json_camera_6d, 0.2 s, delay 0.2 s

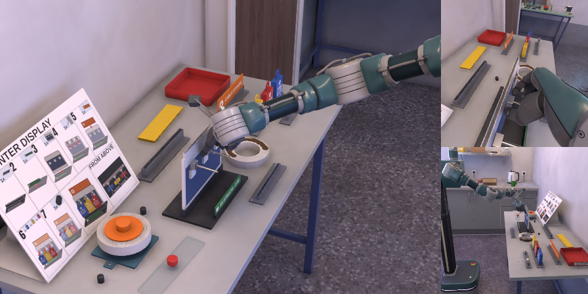R -30 1 1733, -45 57 69, 46 -52 72, 17, tips 15 24 125, 15 69 126, 6 43 73, -10 40 66, -21 39 59. Base. Camera 1893, 0 -84 -55
{"arm": {"position": [-0.030, 0.001, 1.733], "rotation": [-0.768, -0.639, 0.031, 0.459, -0.517, 0.722], "gripper": 0.017, "thumb": [0.015, 0.024, 0.125], "index": [0.015, 0.069, 0.126], "middle": [0.006, 0.043, 0.073], "ring": [-0.010, 0.040, 0.066], "little": [-0.021, 0.039, 0.059]}, "base": [0.000, 0.000, 0.000]}

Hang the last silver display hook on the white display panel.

{"arm": {"position": [-0.003, -0.030, 1.729], "rotation": [-0.768, -0.639, 0.025, 0.459, -0.523, 0.719], "gripper": 0.023, "thumb": [0.015, 0.021, 0.124], "index": [0.015, 0.072, 0.126], "middle": [0.006, 0.043, 0.074], "ring": [-0.010, 0.040, 0.066], "little": [-0.021, 0.039, 0.059]}, "base": [0.000, 0.000, 0.000]}
